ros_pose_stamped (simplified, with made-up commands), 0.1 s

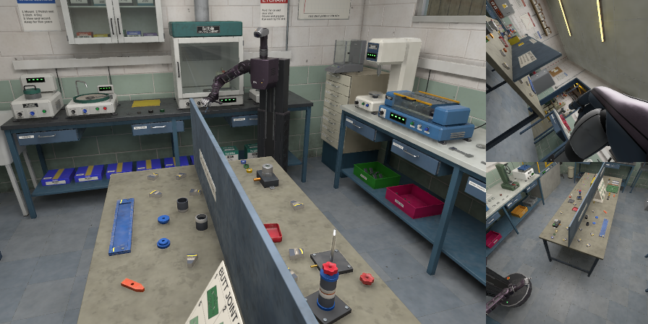R 472 -243 174, 72 5 -69, 61 42 67, 60, tips 13 -11 103, 13 88 104, 5 37 63, -8 33 56, -18 32 50. Base. Camera 2245 1509 812, -72 -57 -40, -61 79 -1
pose: {position: {x: 0.4720, y: -0.2435, z: 0.1740}, orientation: {x: 0.487, y: 0.780, z: 0.231, w: 0.318}}
gripper: {position: 0.0603}
thumb: {thumb_x: 0.0127, thumb_y: -0.0106, thumb_z: 0.1032}
index: {index_x: 0.0130, index_y: 0.0876, index_z: 0.1043}
middle: {middle_x: 0.0047, middle_y: 0.0371, middle_z: 0.0628}
ring: {ring_x: -0.0082, ring_y: 0.0334, ring_z: 0.0559}
little: {little_x: -0.0177, little_y: 0.0325, little_z: 0.0500}
base: {forward: 0.0000, left: 0.0000, turn_left: 0.000}

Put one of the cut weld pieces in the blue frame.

pose: {position: {x: 0.4820, y: -0.2175, z: 0.1503}, orientation: {x: 0.667, y: 0.644, z: 0.329, w: 0.175}}
gripper: {position: 0.0602}
thumb: {thumb_x: 0.0125, thumb_y: -0.0103, thumb_z: 0.1033}
index: {index_x: 0.0136, index_y: 0.0890, index_z: 0.1043}
middle: {middle_x: 0.0047, middle_y: 0.0370, middle_z: 0.0627}
ring: {ring_x: -0.0086, ring_y: 0.0335, ring_z: 0.0555}
little: {little_x: -0.0175, little_y: 0.0325, little_z: 0.0500}
